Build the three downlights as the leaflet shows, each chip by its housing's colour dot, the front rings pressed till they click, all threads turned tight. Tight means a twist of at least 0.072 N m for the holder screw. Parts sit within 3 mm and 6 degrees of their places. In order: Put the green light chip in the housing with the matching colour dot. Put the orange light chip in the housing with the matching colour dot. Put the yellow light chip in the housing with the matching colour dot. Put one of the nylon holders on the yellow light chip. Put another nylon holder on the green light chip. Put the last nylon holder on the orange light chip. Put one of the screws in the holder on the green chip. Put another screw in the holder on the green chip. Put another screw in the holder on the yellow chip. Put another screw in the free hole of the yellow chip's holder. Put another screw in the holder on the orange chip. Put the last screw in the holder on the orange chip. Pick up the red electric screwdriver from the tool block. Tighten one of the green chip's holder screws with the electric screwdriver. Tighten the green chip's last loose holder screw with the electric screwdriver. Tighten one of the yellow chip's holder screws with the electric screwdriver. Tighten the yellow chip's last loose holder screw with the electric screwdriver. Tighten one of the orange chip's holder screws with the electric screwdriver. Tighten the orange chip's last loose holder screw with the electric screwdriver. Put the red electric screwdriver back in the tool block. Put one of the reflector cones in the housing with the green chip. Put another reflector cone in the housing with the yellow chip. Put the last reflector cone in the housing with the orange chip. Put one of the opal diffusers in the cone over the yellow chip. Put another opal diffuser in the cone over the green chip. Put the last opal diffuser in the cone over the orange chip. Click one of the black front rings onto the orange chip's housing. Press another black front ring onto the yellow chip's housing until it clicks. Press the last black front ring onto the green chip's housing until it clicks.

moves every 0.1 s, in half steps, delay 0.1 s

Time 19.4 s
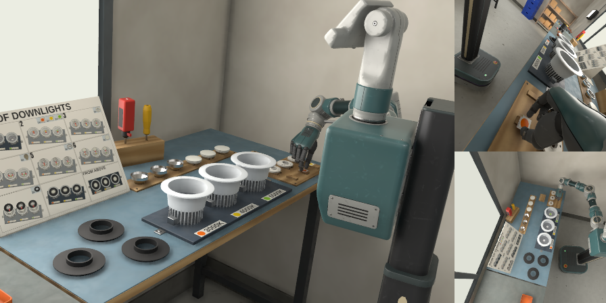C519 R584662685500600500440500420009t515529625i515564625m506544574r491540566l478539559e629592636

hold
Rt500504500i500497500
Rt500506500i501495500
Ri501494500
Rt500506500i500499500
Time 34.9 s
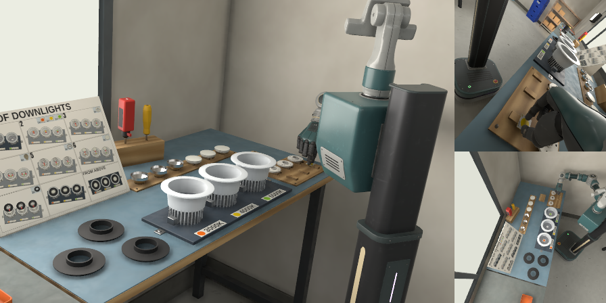C519 R593662703500600500444500417003t515532624i516558626m506544575r490540566l479539560e666606676

Rt501508498
Rm500500497r500500497
Rm500500497r500500497l500500498
Rm500500497
hold
R500498496m500500497r500501498l500501498
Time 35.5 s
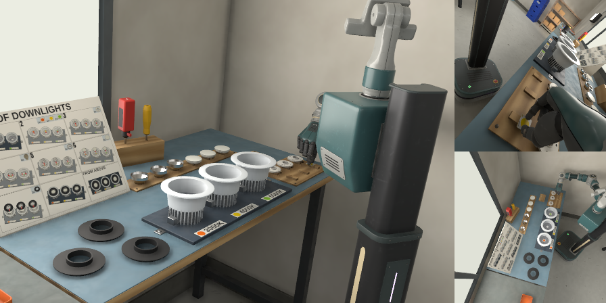C519 R593663703500600500444500417004t515532625i516558625m506544569r490540561l479539555e666606676

R500480496
R500456498
R498422498e502468506
R494398494e500456508
R478394476e496456508
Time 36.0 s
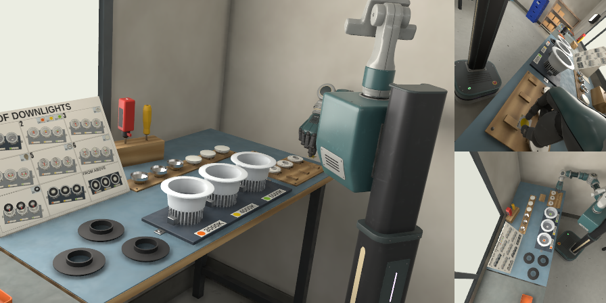C519 R593652703500600500444500417004t515532625i516558625m506544567r490541560l479540554e667603676

R460408454e490466508
R441442429e486484506
R427472415498502500500e476498508
R421492407e474500508
R419498407500502500500
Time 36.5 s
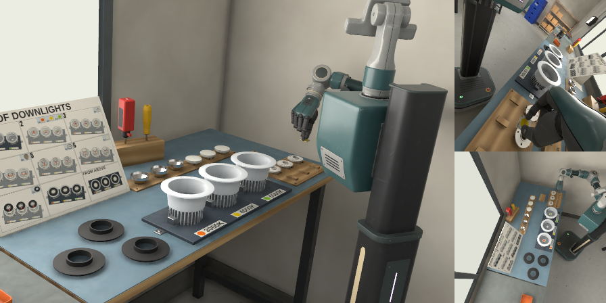C519 R581636689501600500444500417004t515532625i516558625m506544567r490541560l479540554e665596677

R419498407500502500500
R419498407500502502500
R421500407500502502500e448502509
R421498407500502502500e438496509
R419498407500502500500e432498507
